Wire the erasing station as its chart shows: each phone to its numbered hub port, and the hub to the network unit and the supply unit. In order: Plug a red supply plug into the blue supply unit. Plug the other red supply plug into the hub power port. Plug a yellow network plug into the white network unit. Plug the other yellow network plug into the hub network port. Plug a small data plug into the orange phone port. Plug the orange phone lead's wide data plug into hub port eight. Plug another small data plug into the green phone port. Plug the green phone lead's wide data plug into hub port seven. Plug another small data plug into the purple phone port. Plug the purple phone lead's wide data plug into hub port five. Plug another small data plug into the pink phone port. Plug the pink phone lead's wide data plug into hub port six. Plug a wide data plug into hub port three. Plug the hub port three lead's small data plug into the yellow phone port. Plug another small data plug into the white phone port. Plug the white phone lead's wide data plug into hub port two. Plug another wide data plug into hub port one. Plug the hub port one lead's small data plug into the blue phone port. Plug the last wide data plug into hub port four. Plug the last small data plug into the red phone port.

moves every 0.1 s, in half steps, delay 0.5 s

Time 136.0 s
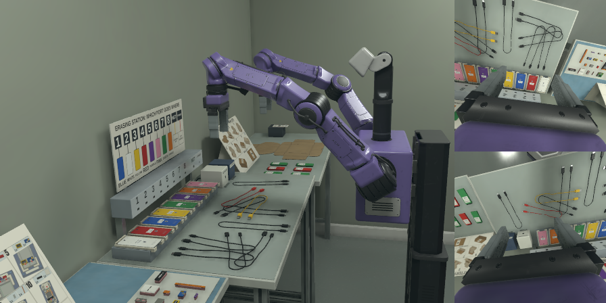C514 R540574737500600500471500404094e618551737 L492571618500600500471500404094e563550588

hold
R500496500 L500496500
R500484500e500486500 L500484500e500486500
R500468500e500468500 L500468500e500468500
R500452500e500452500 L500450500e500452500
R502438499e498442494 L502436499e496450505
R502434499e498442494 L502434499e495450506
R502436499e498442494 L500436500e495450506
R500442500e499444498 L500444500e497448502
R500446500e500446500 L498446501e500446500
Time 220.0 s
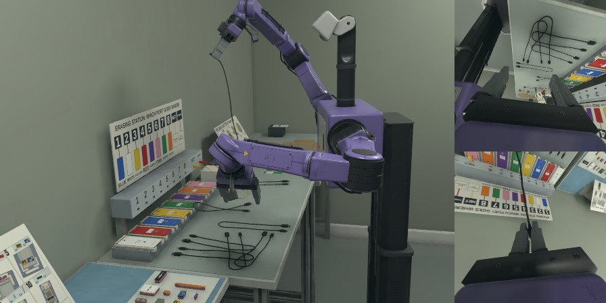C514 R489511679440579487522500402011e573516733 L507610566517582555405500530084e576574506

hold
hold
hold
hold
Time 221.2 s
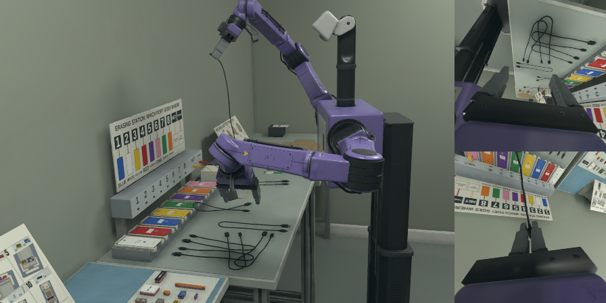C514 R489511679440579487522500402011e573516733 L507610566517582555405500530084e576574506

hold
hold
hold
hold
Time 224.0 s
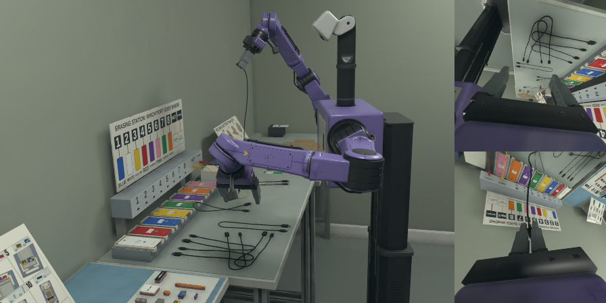C514 R515525727441578478534500406011e591545766 L507610566517582555405500530084e576573506

R507536512502498496500
R502544489502498493500
R503558470504500489500
R507576447507500482500
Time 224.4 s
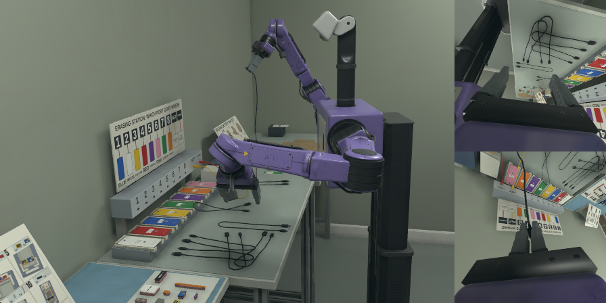C514 R525531745442578476538500407011e598558771 L508610566517582555405500530084e576574506

R510590427511500474500
R512598413511502469500
R513604408513508465500
R514610406512518463500
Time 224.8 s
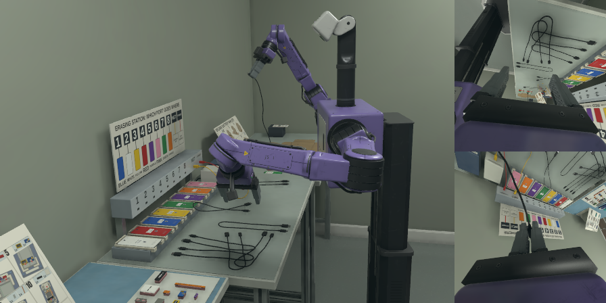C514 R526538747444580476539500408011e601564772 L507610566517582555405500530084e576574506

R514616409513530460500
R513624418510540460500
R507630427507548460500
R493638445505548466500
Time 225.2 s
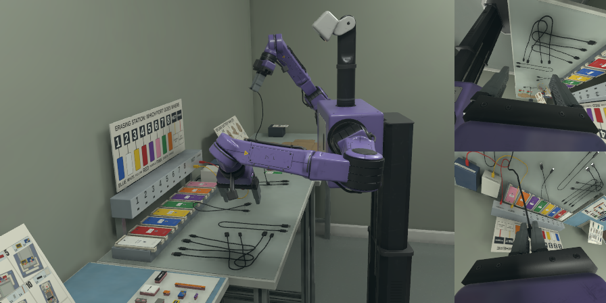C514 R528552736456588482538500407011e601567773 L508610566517582555405500530084e576574506

R477644463502542473500
R461648482500534480500
R451648495498528487500
R447650503498526491500
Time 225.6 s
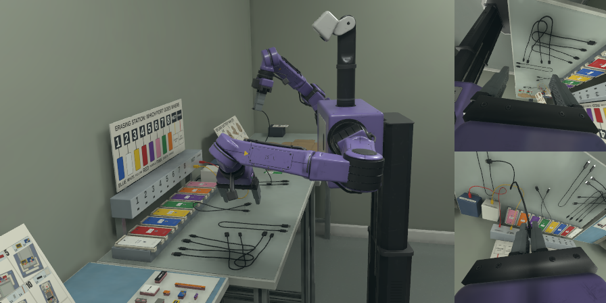C514 R530572721474597495521500402011e598563772 L508610566517582555405500530084e576574506

R445648504500524493500
R444648505498524494500
R442648503498524494500e439518486
R439648506498524494500e435522484
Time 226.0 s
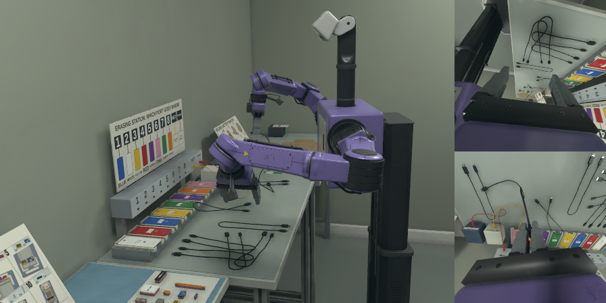C514 R526596714490600501497500400011e591561771 L507610565517582555405500530084e576574506

R436642505499522496500e429524479
R426624506499516498500
R416602506498510501500
R410578510
